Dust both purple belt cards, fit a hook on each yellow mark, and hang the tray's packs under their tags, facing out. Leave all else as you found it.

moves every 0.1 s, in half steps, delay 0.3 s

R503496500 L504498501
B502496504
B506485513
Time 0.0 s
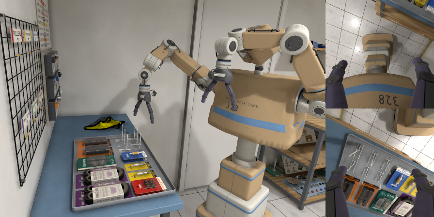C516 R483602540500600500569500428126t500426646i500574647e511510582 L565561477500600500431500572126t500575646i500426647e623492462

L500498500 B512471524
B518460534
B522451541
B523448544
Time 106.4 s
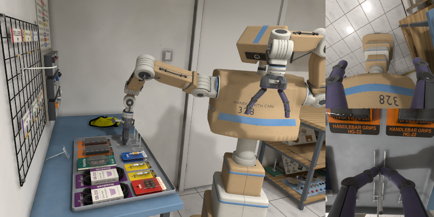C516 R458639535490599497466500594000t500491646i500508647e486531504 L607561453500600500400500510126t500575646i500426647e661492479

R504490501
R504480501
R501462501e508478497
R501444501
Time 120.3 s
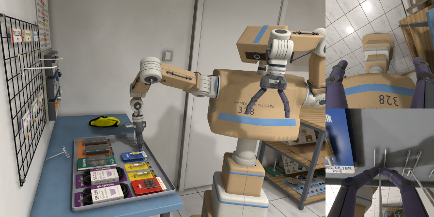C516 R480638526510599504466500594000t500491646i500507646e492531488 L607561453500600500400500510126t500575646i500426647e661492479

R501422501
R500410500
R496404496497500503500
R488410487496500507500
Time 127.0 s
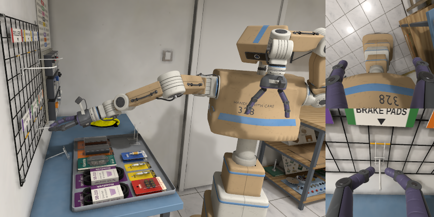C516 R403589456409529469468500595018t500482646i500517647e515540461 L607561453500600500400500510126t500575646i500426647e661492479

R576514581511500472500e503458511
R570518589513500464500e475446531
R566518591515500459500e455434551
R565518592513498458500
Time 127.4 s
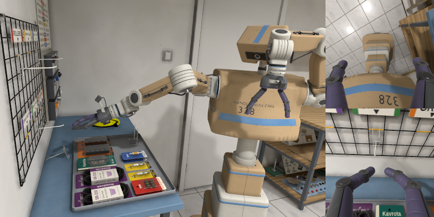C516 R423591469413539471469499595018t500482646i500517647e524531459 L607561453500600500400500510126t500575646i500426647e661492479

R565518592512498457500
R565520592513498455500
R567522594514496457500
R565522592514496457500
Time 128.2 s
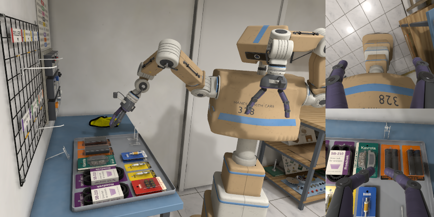C516 R451602507450585484467499594018t500482646i500517646e507512482 L607561453500600500400500510126t500575646i500426647e661492479

R562522593515498459500
R556520582513500464500
R548516572511500467500
R534510552507498477500
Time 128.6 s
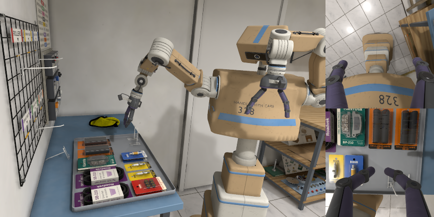C516 R465608527478597492466500594018t500482646i500517646e499513492 L607561453500600500400500510126t500575646i500426647e661492479

R523506534505498486500
R514500518504500493500
hold
hold
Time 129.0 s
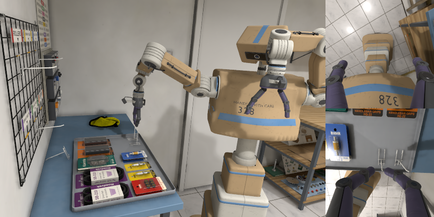C516 R474611540498600499465500594018t500482646i500517646e494518497 L607561453500600500400500510126t500575646i500426647e661492479

R501498501
R501500501
R501508501
R501518501
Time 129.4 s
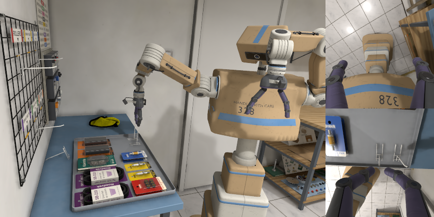C516 R475612542500600500466500594018t500482646i500517646e494518497 L607561453500600500400500510126t500575646i500426647e661492479

R503536500
R501552501
R501562501
R503566503
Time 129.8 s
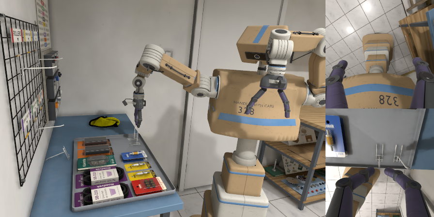C516 R475614542500600500465500594018t500482646i500517646e493519497 L607561453500600500400500510126t500575646i500426647e661492479

R503564503
R501556501
R503538500
R503526500
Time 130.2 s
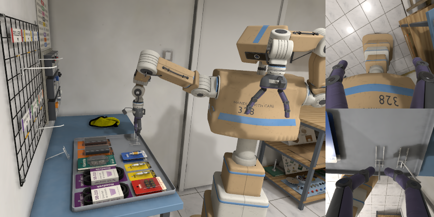C516 R475627542500600500466500594018t500482646i500517646e489526500 L607561453500600500400500510126t500575646i500426647e661492479

R504514501
R503506503
hold
hold
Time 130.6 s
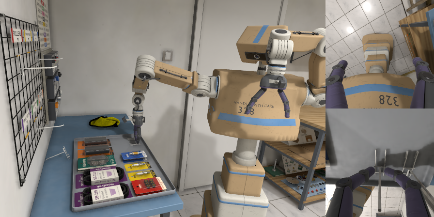C516 R475638541500600500466500594018t500482646i500517646e486531503 L607561453500600500400500510126t500575646i500426647e661492479

hold
R501496501t500506500i500495500
R501494501
Rt500506500i500495500
Rt500506500i500495500
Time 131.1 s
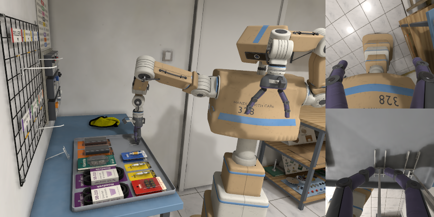C516 R475639541500600500465500594015t500484646i500516647e486531503 L607561453500600500400500510126t500575646i500426647e661492479

Rt500506500i500495500
Rt500505500i500495500
Rt500502499i500498499
Rt500504497i500494497
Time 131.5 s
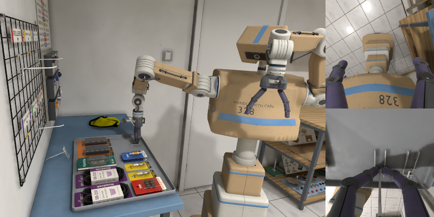C516 R475638541500600500465500594001t500492647i500510647e486531503 L607561453500600500400500510126t500575646i500426647e661492479

hold
R501492501t500505498
R501482501i500494498
R503464500
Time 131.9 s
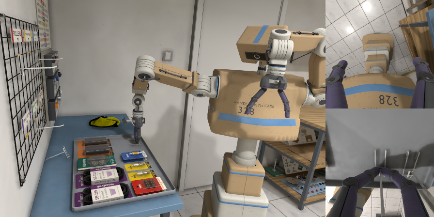C516 R475638541500600500465500594000t500493646i500509647e486531503 L607561453500600500400500510126t500575646i500426647e661492479

R501446501
R501424501
R501410501e524454482
R498400496499502501500
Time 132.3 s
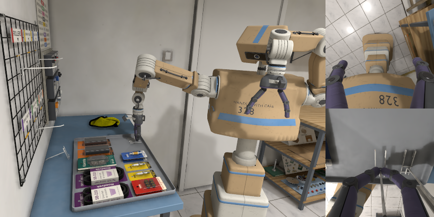C516 R475631541500600500465500594000t500493646i500509647e488528500 L607561453500600500400500510126t500575646i500426647e661492479

R494402489496502504500
R483408477495500512500
R472412462494500516500
R463414446491500522500
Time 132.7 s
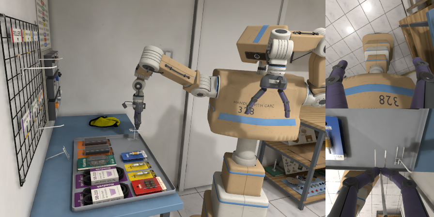C516 R474612540497600499466500594000t500493646i500509647e494518496 L607561453500600500400500510126t500575646i500426647e661492479

R455420436489500528500e560442481
R452420431489500530500e567438487
R452420431489500530500
R451422432488500532500
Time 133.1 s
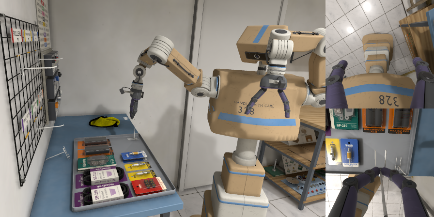C516 R465594528481598494466499594000t500493646i500509647e505506490 L607561453500600500400500510126t500575646i500426647e661492479

R450422429488500532500
R450422429488500532500
R450420429488498532500
R449420431488498532500
